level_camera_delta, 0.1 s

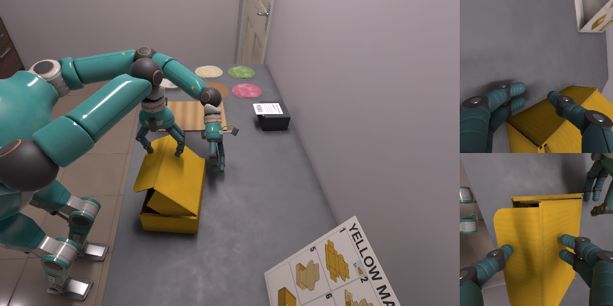R -148 559 578, 8 100 -1, 100 -8 -4, 63, tips 0 -41 145, 12 40 147, -12 40 147. L 9 676 623, 15 70 -70, -20 -67 -71, 29, tips 0 24 145, 12 -23 146, -12 -23 147. Base. Camera 1537, 5 69 72, 100 -8 0

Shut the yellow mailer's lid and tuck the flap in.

R508523499499500497501t500500500i500500500m500500500 L490511477498500499501t500500500i500500500m500500500
